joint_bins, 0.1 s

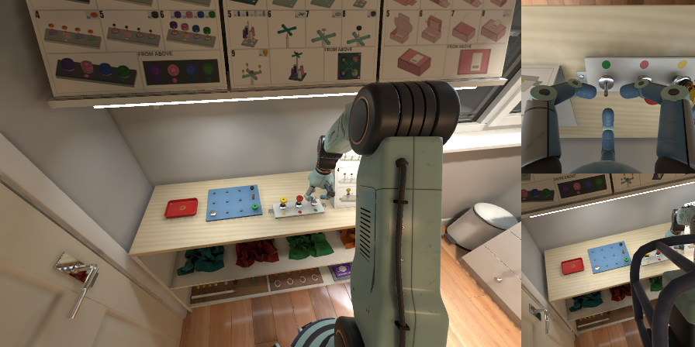R joints 31 27 103 6 44 -77, 417 -252 72, 1 0 -100, 73 68 1, 37, tips 0 -26 132, 23 13 132, -23 13 133. Torso joints 288. Base. Head -25 42. Camera 47 175 666, 67 -31 -67, -42 -91 0

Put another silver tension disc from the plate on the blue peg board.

128 132 129 128 123 128 67 128 128 128 128 128 128 128 128 128 128 128 128 128 128 128
